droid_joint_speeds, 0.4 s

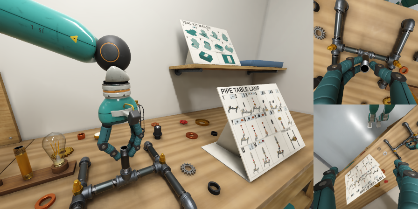R joints 121 62 -75 77 -65 112 137, 461 -212 480, 0 0 -100, 0 100 0, 126, tips 0 -75 146, 12 74 147, -12 74 147. L joints 93 59 -93 107 -89 68 -153, 436 173 115, 2 -1 -100, -78 63 -2, 15, tips 0 17 145, 12 -15 146, -12 -15 147. Torso joints 485. Base. Head 14 15. Camera 199 23 311, 94 24 -25, 25 -97 0

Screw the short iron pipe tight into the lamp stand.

[0.00, 0.00, 0.00, 0.00, 0.00, 0.00, 0.00, 0.00, 0.000, 0.000, 0.000, 0.000, 0.000, 0.000, 0.000, 0.000, 0.000, 0.03, -0.03, -0.02, 0.00, -0.02, 0.02, 1.91, 0.79, 0.000, 0.013, 0.000, 0.000, -0.013, 0.001, 0.000, -0.017, -0.002, 0.000, 0.000, 0.000, 0.000, 0.00, 0.00]
